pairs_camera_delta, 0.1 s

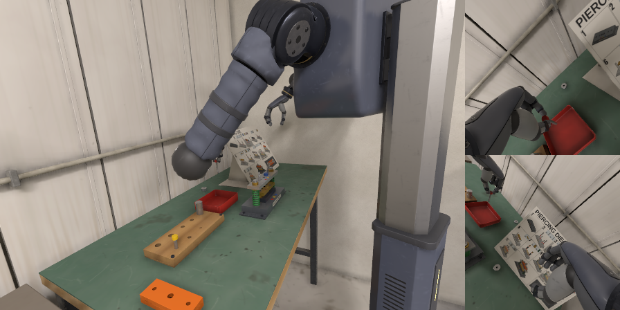R 217 -160 1098, 8 97 22, -97 3 22, 39, tips 15 20 124, 21 74 125, 4 74 126, -12 75 122, -28 76 109. L -64 15 880, 8 98 20, 79 6 -61, 1, tips 15 -37 124, 16 -60 125, 7 -45 63, -10 -42 56, -22 -42 51. Base. Camera 1206, -8 -97 -21

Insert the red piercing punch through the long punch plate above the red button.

R: position x=+1 y=+0 z=-1 rotation rx=+0.0 ry=+0.0 rz=+0.1 thumb thumb_x=+0 thumb_y=+0 thumb_z=+0 index index_x=+0 index_y=+0 index_z=+0 middle middle_x=+0 middle_y=+0 middle_z=+0 ring ring_x=+0 ring_y=+0 ring_z=+0 little little_x=+0 little_y=+0 little_z=+0 | L: position x=+49 y=-13 z=-2 rotation rx=+0.2 ry=-0.1 rz=+0.1 grip=-1 thumb thumb_x=+2 thumb_y=-16 thumb_z=-5 index index_x=+3 index_y=+15 index_z=-6 middle middle_x=+0 middle_y=+0 middle_z=+0 ring ring_x=+0 ring_y=+0 ring_z=+0 little little_x=+0 little_y=+0 little_z=+0 | base forward=+0 left=+0 turn_left=+0.0
